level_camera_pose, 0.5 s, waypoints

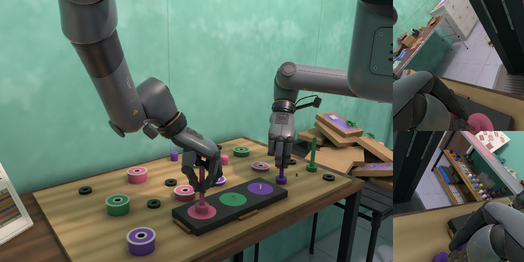R 240 371 875, 0 100 0, -33 0 -94, 1, tips 18 37 124, 24 53 124, 6 56 126, -13 40 66. L 11 347 683, 0 100 1, -100 0 -4, 0, tips 18 -38 122, 24 -50 123, 6 -57 125, -14 -42 56. Camera 447, 0 31 95, 100 0 0
R560593469500600500467500406001t500500500i500500500m500500500r500500500 L503587421500600501400500496000t500500500i500500500m500500500r500500500

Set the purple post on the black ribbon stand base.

R560593469500600500467500406000t501522491i499492496m500485492r500500494 L503587421499600501400499503006t500504500i500496500m500496500
